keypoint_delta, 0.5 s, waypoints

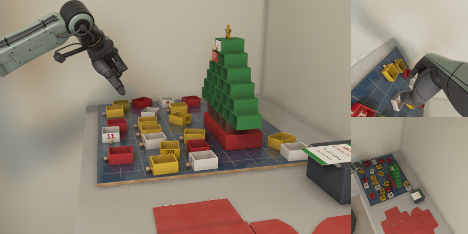R -172 255 1080, 50 86 8, -18 1 98, 30, tips 20 22 149, 19 90 151, 8 52 89, -13 48 79. Base. Camera 363, 0 31 95, 100 1 0

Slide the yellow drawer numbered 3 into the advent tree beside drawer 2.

R453539527501501497499501506t500500500i500499500m500500500r500500499
